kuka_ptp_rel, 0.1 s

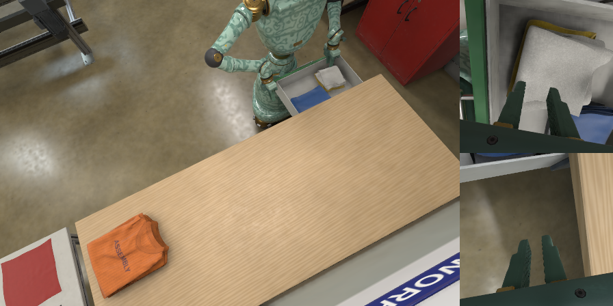R joints 78 67 -123 135 35 -68 23, 342 -266 857, 45 7 -89, 89 0 45, 16. L joints -18 25 -24 130 39 -107 152, 249 204 779, 20 0 -98, 97 -11 19, 28. Torso joints 369. Base. Camera 1049 -750 2189, -36 8 -93, 43 90 -9

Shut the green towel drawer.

R: PTP_REL {A1 0.17, A2 0.13, A3 0.03, A4 0.23, A5 0.19, A6 -0.15, A7 -0.07}
L: PTP_REL {A1 -0.11, A2 -1.74, A3 1.32, A4 1.16, A5 0.02, A6 -1.85, A7 -1.03}
SET_torso({t1 -1.2})
